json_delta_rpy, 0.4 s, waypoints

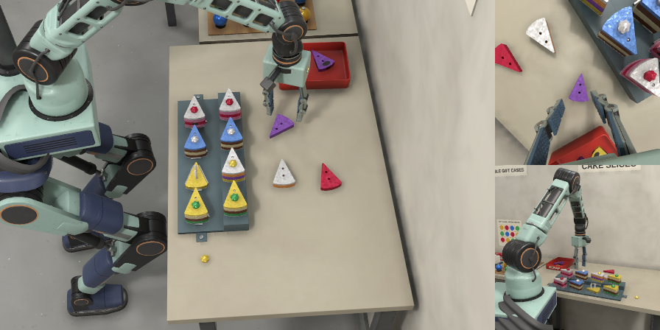R 542 -117 60, 0 0 -100, -87 49 0, 61. Base. Camera 248 -1153 1365, 11 56 -82, 98 -21 -2

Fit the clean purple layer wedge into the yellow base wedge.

{"arm": {"position": {"x": -1.2, "y": -1.4, "z": -37.4}, "rotation": {"roll": 0.0, "pitch": 0.0, "yaw": -0.5}}, "base": {"forward": -0.1, "left": 0.0, "turn_left": 0.0}}
